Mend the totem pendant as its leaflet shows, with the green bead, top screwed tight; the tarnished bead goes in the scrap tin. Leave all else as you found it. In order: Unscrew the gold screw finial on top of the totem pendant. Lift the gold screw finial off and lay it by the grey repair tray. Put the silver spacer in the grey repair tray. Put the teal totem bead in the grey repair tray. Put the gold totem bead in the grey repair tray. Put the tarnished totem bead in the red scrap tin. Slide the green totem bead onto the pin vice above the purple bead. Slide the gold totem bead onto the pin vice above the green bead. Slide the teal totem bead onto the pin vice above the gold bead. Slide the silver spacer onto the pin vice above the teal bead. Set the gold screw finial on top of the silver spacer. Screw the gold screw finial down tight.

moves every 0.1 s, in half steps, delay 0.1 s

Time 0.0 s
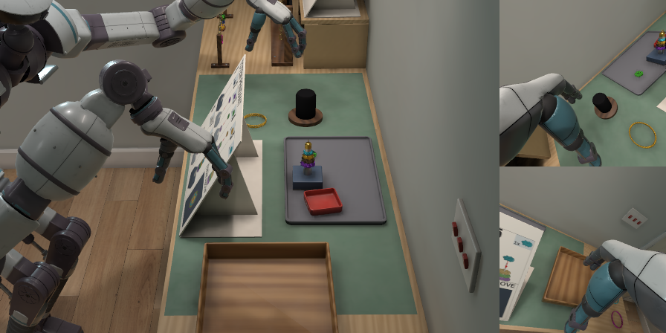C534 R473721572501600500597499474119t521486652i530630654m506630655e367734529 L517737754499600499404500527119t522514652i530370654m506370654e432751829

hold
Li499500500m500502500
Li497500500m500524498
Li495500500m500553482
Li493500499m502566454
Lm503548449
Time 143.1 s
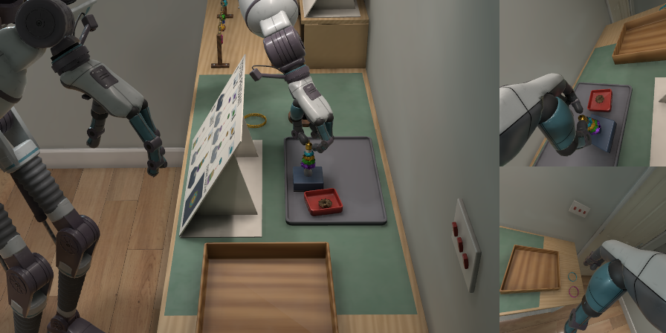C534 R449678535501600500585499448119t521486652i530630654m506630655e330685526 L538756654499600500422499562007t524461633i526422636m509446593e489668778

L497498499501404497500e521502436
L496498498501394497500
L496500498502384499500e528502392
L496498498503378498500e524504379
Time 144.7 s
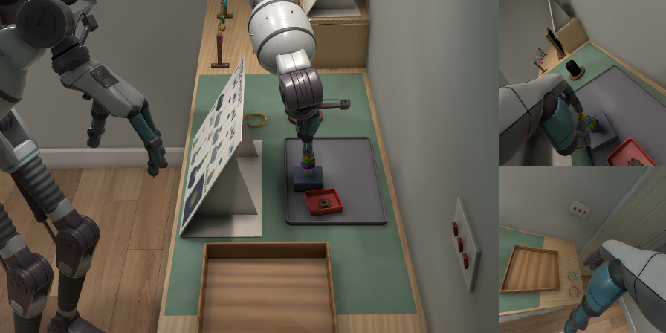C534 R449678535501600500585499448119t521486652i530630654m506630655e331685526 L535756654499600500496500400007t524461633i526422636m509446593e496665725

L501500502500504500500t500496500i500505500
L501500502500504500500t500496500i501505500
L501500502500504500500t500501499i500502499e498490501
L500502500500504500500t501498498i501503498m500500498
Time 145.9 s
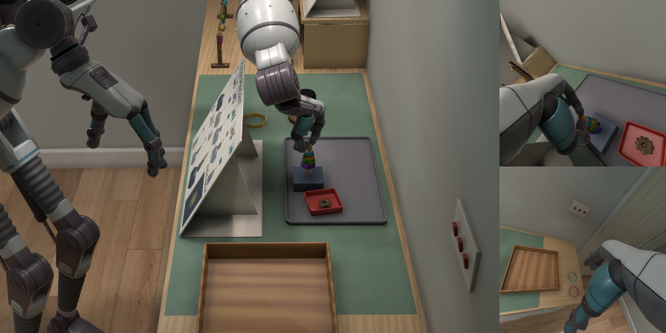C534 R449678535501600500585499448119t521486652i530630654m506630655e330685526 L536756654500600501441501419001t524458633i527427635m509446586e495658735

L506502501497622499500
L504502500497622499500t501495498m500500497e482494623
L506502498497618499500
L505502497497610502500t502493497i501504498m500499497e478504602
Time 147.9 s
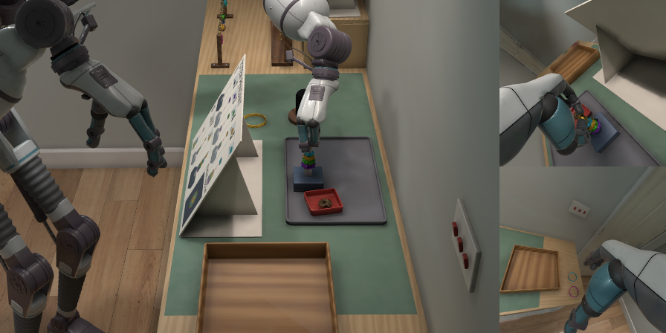C534 R449678535501600500585499448119t521486652i530630654m506630655e331685526 L537756653501600500541500591002t525458633i527428635m509445579e493676765

L500502496502618503500e520520365
L497504495504622502500
L497502495504622502500e507504357
L496502498506622501500
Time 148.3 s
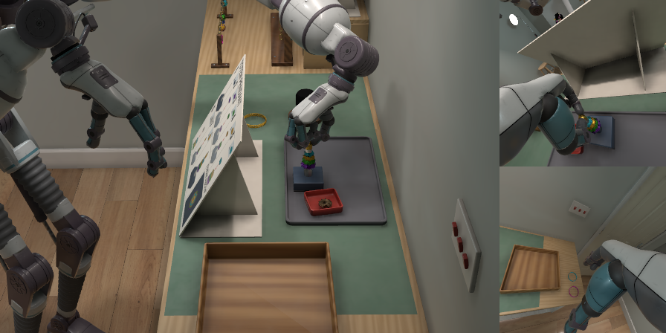C534 R449679535501600500585499448119t521486652i530630654m506630655e331685526 L536756652501600498595500532002t525458633i527427635m509445579e497679739

L497502499504624500500e497488385
L496502500504624500500
L496502500506614498500e492472441
L498502501506590498500
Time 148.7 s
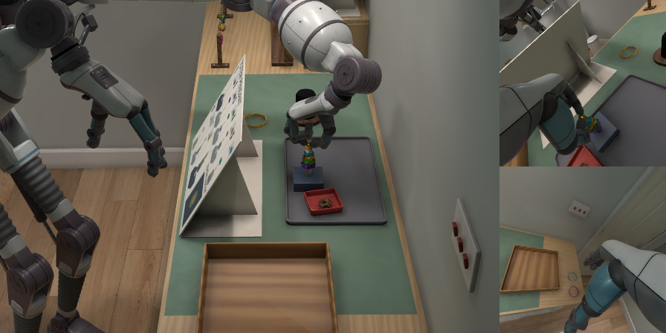C534 R449678535501600500585499448119t521486652i530630654m506630655e330685526 L536756653499600498585499448002t524458633i527427635m509445579e496676723

L498502501504562500500
L500500500504532500500
hold
hold
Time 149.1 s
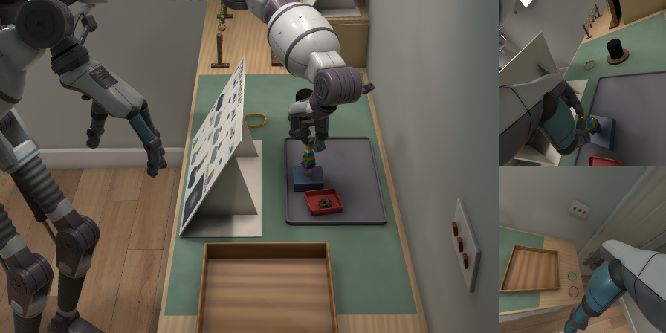C534 R449678535501600500585499448119t521486652i530630654m506630655e330685526 L535756653499600499560500420002t524458633i527427635m509445579e496674721

L499502498500498500500i500504499
L500502500500496500500t500498499i500502499
L500502500500496500500t500501500i500499500
L499502498500492500500
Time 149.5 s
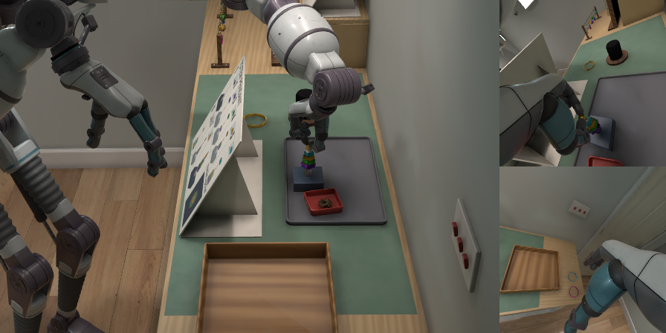C534 R449678535501600500585499448119t521486652i530630654m506630655e330685526 L535756653500600500561500421002t524458633i527427635m509445579e496674721

L499502498500472500500t500501500
L501500497500448500500t500502500i500499500e500510504
L503500498500416500500t500503500i500497500
L505500497499392498500t500503500i499496500e506518542
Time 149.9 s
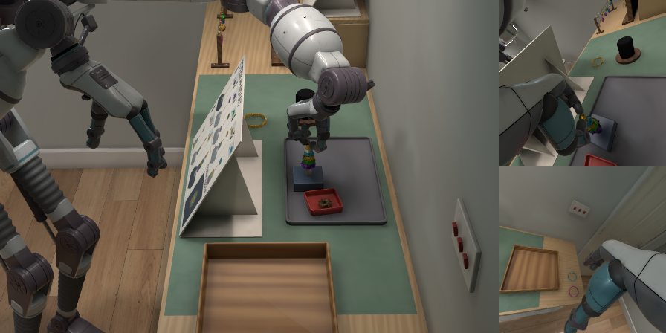C534 R449679535501600500585499448119t521486652i530630654m506630655e330685526 L535756653500600500575500434004t524459633i527426635m509445579e496675721

L506502501500380500500t500501500m500500501
L506498501498378501500m500501507e504510598
L506498501496376500500m500502509e502502620
L506498501496376500500m500501509
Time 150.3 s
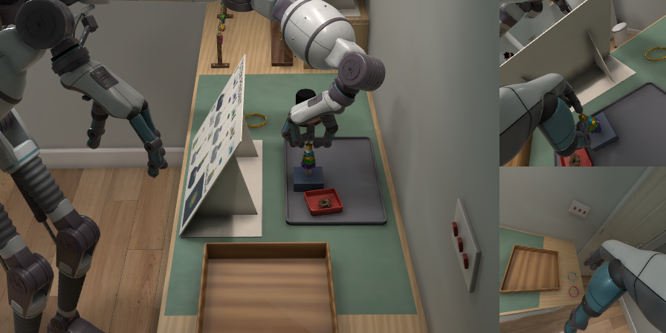C534 R449679535501600500585499448119t521486652i530630654m506630655e330685526 L536756652501600502600499507007t524461633i526422635m509445581e497679733

L504498502496378500500m499500507e487490642
L502498503494382499500
L502496503494392499500m500499503e475470623
L502498503494402499500
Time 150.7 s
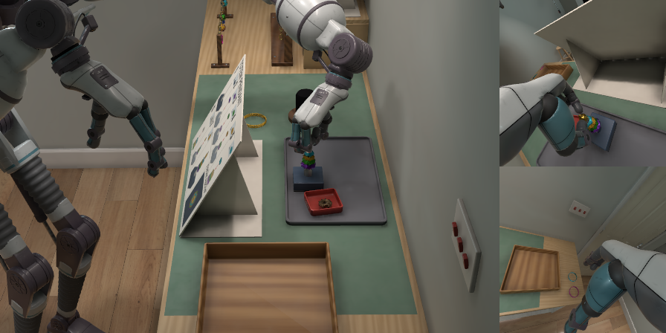C534 R449679535501600500585499448119t521486652i530630654m506630655e330686526 L537756652500600503559498580007t524461633i526422635m508446591e495676759

L501496502494412499500e478458573
L499500503494424499500
L499498503496434498500
L498500501496440498500e489444516
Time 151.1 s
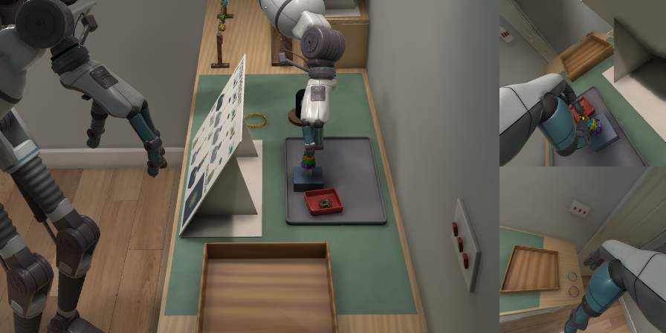C534 R449678535501600500585499448119t521486652i530630654m506630655e330685526 L538756653499600501494499600007t524461633i526422635m509445592e490666775

L498500501497446499500
L498500501499450498500
L498500501501452497500e496472500
L497498502501452497500e499508513
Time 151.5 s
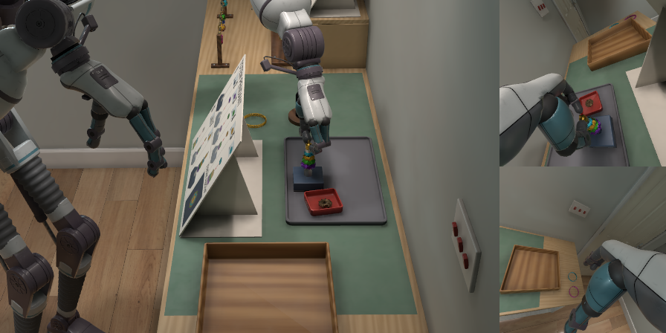C534 R449678535501600500585499448119t521486652i530630654m506630655e331686526 L538756653499600500457500590007t524461633i526422635m509445592e489656775

Re500498500 L498502504502446499500e500542519
L500500504502438499500e501546513
L501500502501428497500
L501496502500418496500
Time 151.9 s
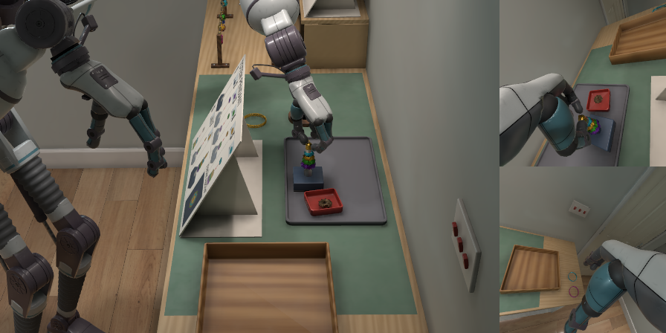C534 R449679535501600500585499448119t521486652i530630654m506630655e330685526 L537756654498600501430498571007t524461633i526422635m509445592e489663777

L497502502501406497500
L496500500502396499500e524506423
L497500499503386498500e527498394
L497500499504380500500e525500381
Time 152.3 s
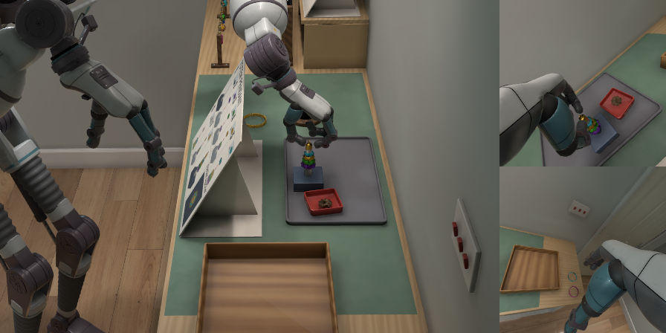C534 R449678535501600500585499448119t521486652i530630654m506630655e330685526 L537756655498600498401499514007t524461633i526422635m509445592e492666769

L496496498504378500500
L494500499507376500500e516520373
L495500496507376500500
L494500494506378501500e502500382
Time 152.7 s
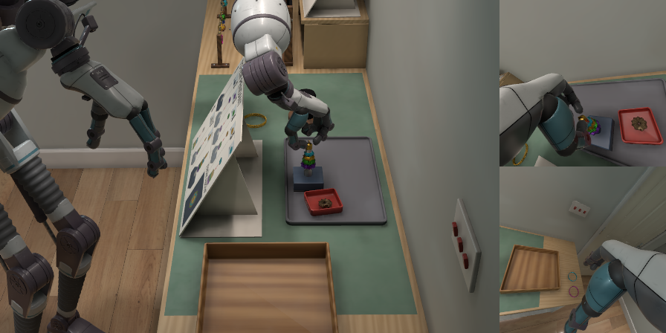C534 R449679535501600500585499448119t521486652i530630654m506630655e331685526 L536756655499600498425498434007t524461633i526422635m509445592e496668747

L493504497506398501500e496472398
L497494495504422500500e493458419
L499496498504454502500e493472449
L500498500
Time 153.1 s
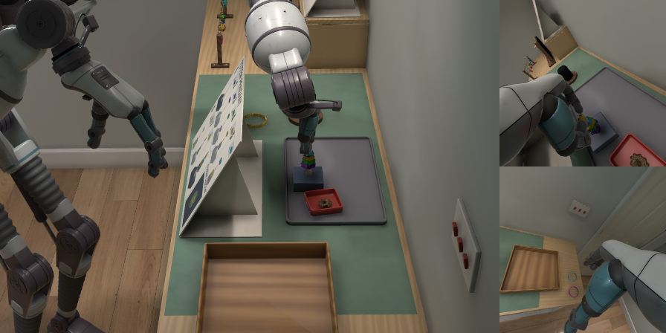C534 R449679535501600500585499448119t521486652i530630654m506630655e330685526 L535756654501600499492499400007t524461633i526422635m509445592e496664726

L501498502501496502500
hold
L500500500
Li500501500
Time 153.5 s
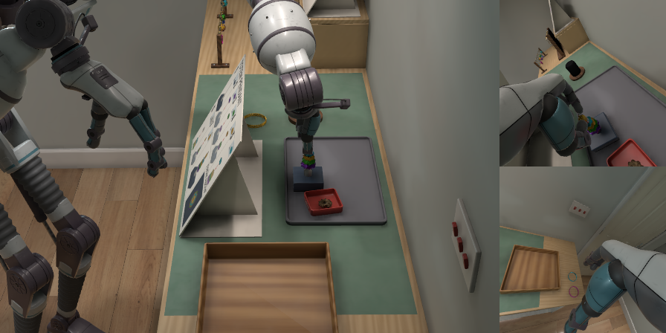C534 R449679535501600500585499448119t521486652i530630654m506630655e330685526 L535756654500600500497500400007t524461633i526422635m509445592e496664725

L499500498500502500500t500496500i500504500
L500500500500504500500t500495500i500505500
Li500505500
L500500500500504500500t500497500i500505500
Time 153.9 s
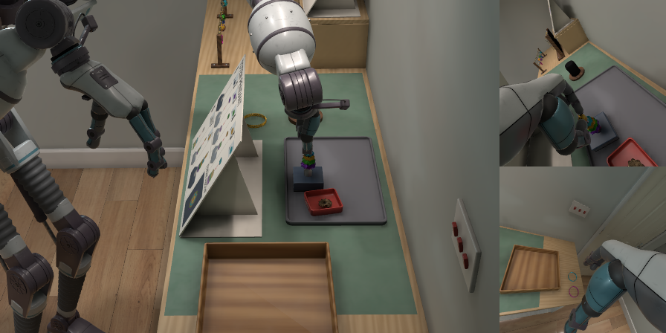C534 R449679535501600500585499448119t521486652i530630654m506630655e330685526 L535756654500600500495500400002t524458633i527426635m509445592e496664725

L500502500500504500500t500501499i500501499
L500502500500504500500t501498498i501503498m500500498
L500502500500504500500m500501496
L500500500500506500500t501497499
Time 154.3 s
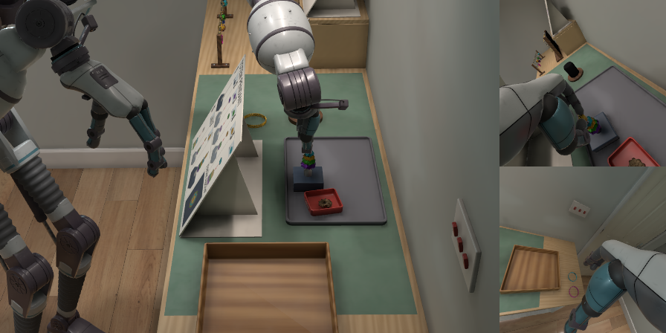C534 R449678535501600500585499448119t521486652i530630654m506630655e330685526 L535756654500600500492500400002t524458633i527427635m509445591e496664726

L501500502500522500500i500503499m500500496
L501500502500544500500m500500497
L504500502500576500500m500499497e499470543
L504500502500604500500
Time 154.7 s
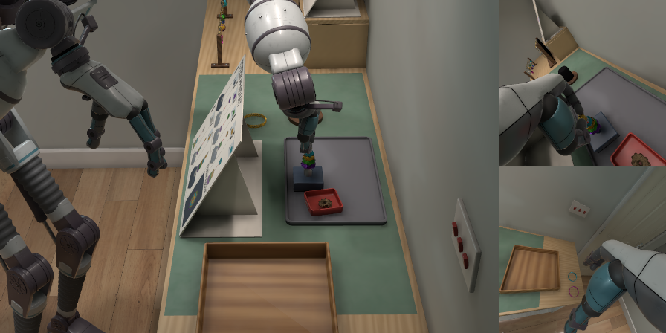C534 R449679535501600500585499448119t521486652i530630654m506630655e330685526 L535756654500600500471500404001t524458633i527427635m509446587e496661730

L504500502499618498500e495460591
L504500502497622499500t501495499i501504499m500500498
L506500501497622499500e488482617
L506502501498622501500t501495498i501504498m500500497e483490621
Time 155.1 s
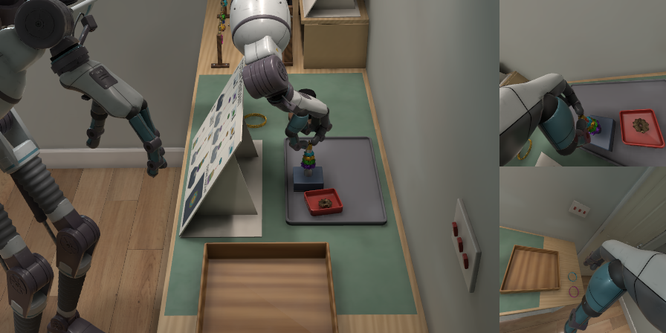C534 R449678535501600500585499448119t521486652i530630654m506630655e330685526 L536756654500600501415500448002t524458633i527427635m509445585e495655744

L504502500497618499500t501494497i501505498m500500497
L503502498496612500500t501493497e478504602
L505502497496600500500i501506498m500499497
L503502498497588502500e484498553
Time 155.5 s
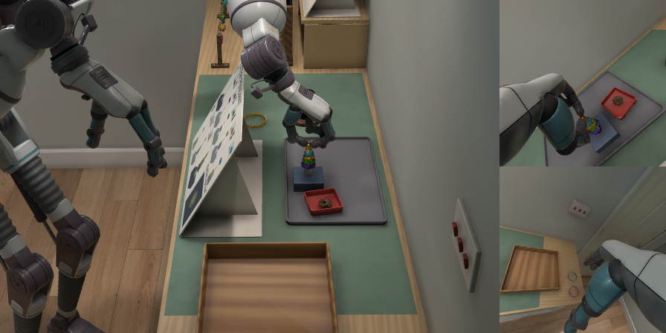C534 R449678535501600500585499448119t521486652i530630654m506630655e330685526 L537756654500600502404500529001t524458633i527428635m509445581e491654766

L503504498497576502500e489484526
L502504496497564502500
L502504496497554502500
L502502496498548501500e501518509
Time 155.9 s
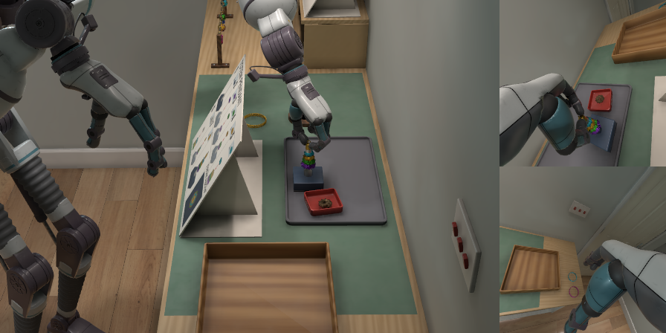C534 R449679535501600500585499448119t521486652i530630654m506630655e330685526 L537755654501600501438500579002t523458633i527428635m509444579e488651773

L503502498498546501500e504542514
L503502498499546503500
L503502498499548503500
L502502496499550503500
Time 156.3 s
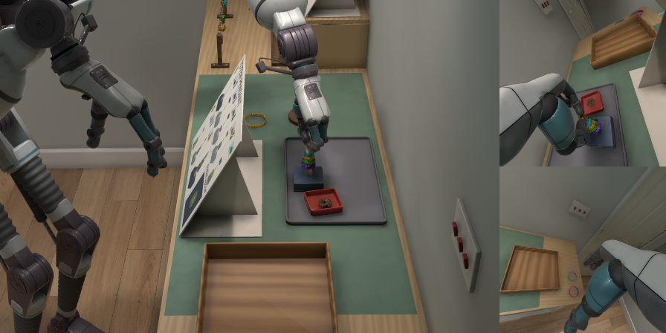C534 R449678535501600500585499448119t521486652i530630654m506630655e330685526 L537755653501600501468500595002t524459634i528429635m509444579e489660775

L502502496499558503500
L502502496499566503500
L502502496499574503500e516552459
L502502496499584503500
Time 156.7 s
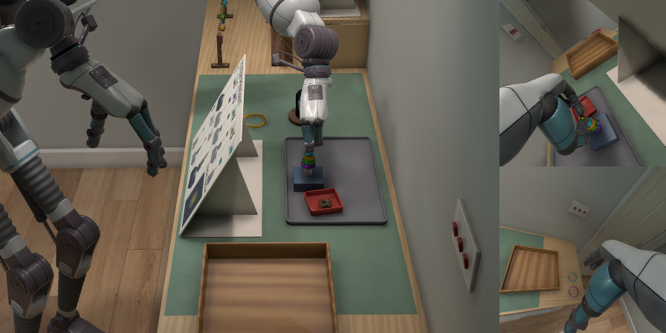C534 R449678535501600500585499448119t521486652i530630654m506630655e330685526 L537755653501600500511500599002t524459634i528429635m509444579e491671772

L501504494502594503500e523538411
L500504496502608503500e523528388
L500504496502618503500
L498504497504622502500e515516357
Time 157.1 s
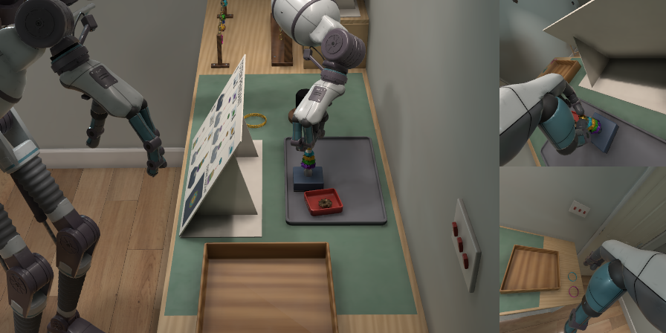C534 R449678535501600500585499448119t521486652i530630654m506630655e330685526 L537755653501600499573500569002t524458634i528428635m509444579e496678753

L496504498506622501500
L496504498506622501500e501496369
L497504499506622501500
L497502499506622501500e491480413
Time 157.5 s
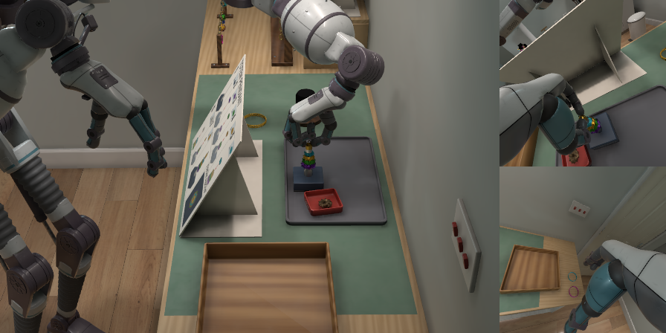C534 R449679535501600500585499448119t521486652i530630654m506630655e330685526 L536756652501600498600499500002t524458634i528428635m509444579e497678734

L497502499504612500500
L498502501504590500500e496476464
L498502501504562500500
L499502498504532500500
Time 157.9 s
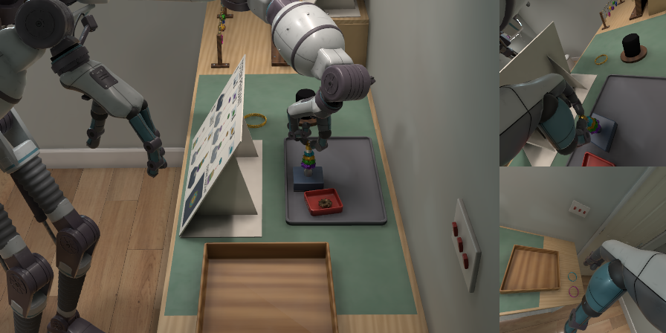C534 R449679535501600500585499448119t521486652i530630654m506630655e330685526 L535755653500600499567499426002t524458634i527428636m509444579e496673721

L499502498
hold
hold
L499502498500498500500t501496498i500503499
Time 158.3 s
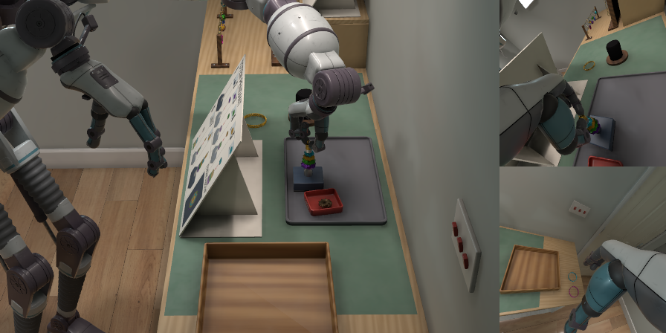C534 R449678535501600500585499448119t521486652i530630654m506630655e330685526 L535755653500600500560500420002t524458634i527428636m509444579e496673721

L499502498500496500500t500499500i500501500
L500502500500496500500t500501500i500499500
L499502498500492500500
L501502497500474500500t500502500i500498500
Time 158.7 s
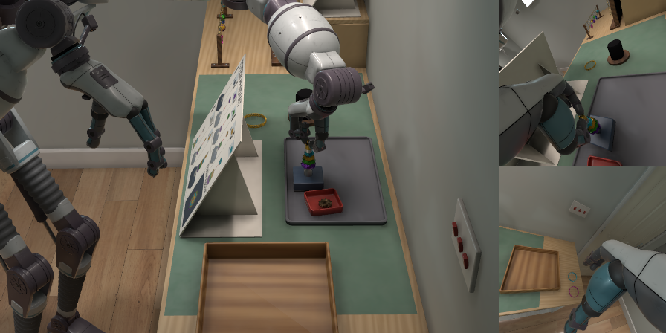C534 R449678535501600500585499448119t521486652i530630654m506630655e330685526 L535755653500600500562500422002t524458634i527427636m509444579e496673721

L501502497500448500500t500502500i500498500e500514504
L503502498500416500500t500504500i500496500
L504500500500392500500t500502500i499496500e504520543
L504502500498380501500m500501503
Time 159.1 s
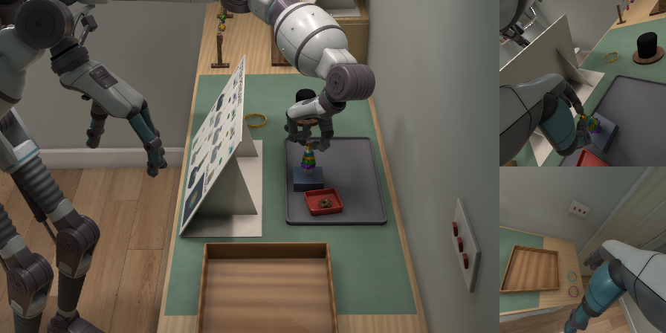C534 R449679535501600500585499448119t521486652i530630654m506630655e330685526 L536756652501600501594500465008t524462634i527423636m509444579e496678724

L504498500497376499500m500501507e506508598
L506498501497376499500m500500507
L506496501496376500500m500500508e494494637
L504498502494378502500m500500507
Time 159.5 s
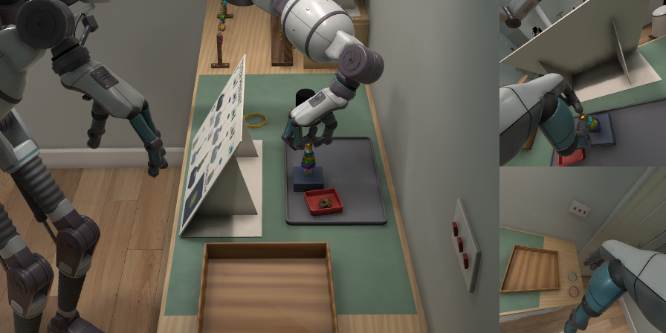C534 R449679535501600500585499448119t521486652i530630654m506630655e330685526 L537756652501600503587498549008t524462634i526422636m509445587e496678746

L503498505494382499500e481480636
L502498503494392499500
L501494502494402499500e476466599
L499498503494414499500e478460576
